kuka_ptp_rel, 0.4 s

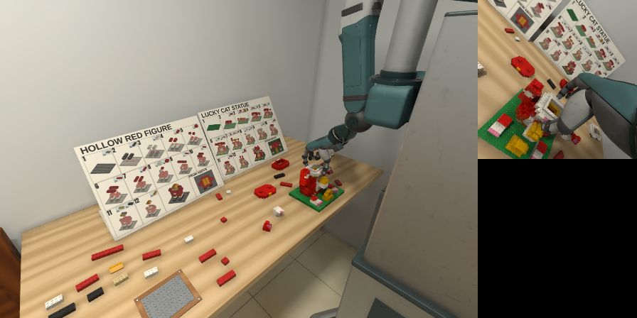R joints -84 64 129 -51 -4, 86 387 109, 4 0 -100, 5 100 0, 36, tips 15 10 124, 15 79 125, 6 45 63. Torso joints 924. Base. Camera -590 40 533, 59 66 -47, 74 -68 -3

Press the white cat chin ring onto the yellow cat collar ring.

PTP_REL {A1 -0.03, A2 -0.33, A3 0.27, A4 0.08, A5 0.02}
GRIP(45.4)
SET_thumb({thumb_x -1.2, thumb_y -26.6, thumb_z 3.0})
SET_index({index_x -1.9, index_y 27.1, index_z 3.6})
SET_middle({middle_x 0.0, middle_y -0.5, middle_z 2.6})
